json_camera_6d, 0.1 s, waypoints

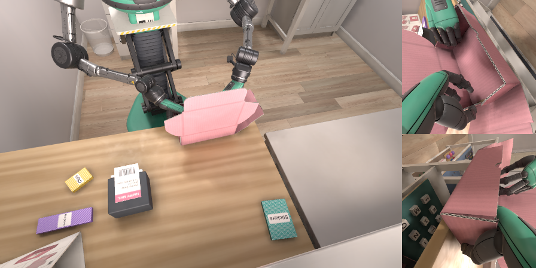R -89 -13 807, 8 97 22, 98 -12 13, 6, tips 13 34 124, 20 53 124, 4 56 124, -13 56 122, -28 56 110. L 126 -90 811, 33 71 63, 87 -49 10, 39, tips 15 -38 122, 24 -80 126, 3 -104 124, -12 -77 122, -27 -79 109. Base. Camera 1447, 5 -53 -84
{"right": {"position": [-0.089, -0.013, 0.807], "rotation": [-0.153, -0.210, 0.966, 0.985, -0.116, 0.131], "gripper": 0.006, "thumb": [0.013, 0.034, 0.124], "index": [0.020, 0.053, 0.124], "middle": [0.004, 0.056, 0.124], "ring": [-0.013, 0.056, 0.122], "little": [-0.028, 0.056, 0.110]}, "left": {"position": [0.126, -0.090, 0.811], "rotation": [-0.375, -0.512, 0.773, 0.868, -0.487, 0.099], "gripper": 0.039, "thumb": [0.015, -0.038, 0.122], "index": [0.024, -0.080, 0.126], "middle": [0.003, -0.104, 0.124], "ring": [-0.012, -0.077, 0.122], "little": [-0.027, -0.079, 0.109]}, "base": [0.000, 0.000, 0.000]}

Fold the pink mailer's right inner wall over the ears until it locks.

{"right": {"position": [-0.090, -0.006, 0.818], "rotation": [-0.161, -0.201, 0.966, 0.984, -0.109, 0.141], "gripper": 0.000, "thumb": [0.016, 0.046, 0.120], "index": [0.021, 0.050, 0.122], "middle": [0.004, 0.055, 0.123], "ring": [-0.012, 0.054, 0.121], "little": [-0.027, 0.054, 0.109]}, "left": {"position": [0.129, -0.097, 0.805], "rotation": [-0.386, -0.462, 0.798, 0.876, -0.454, 0.161], "gripper": 0.054, "thumb": [0.015, -0.019, 0.125], "index": [0.023, -0.079, 0.126], "middle": [0.004, -0.100, 0.125], "ring": [-0.012, -0.078, 0.122], "little": [-0.027, -0.080, 0.109]}, "base": [0.000, 0.000, 0.000]}
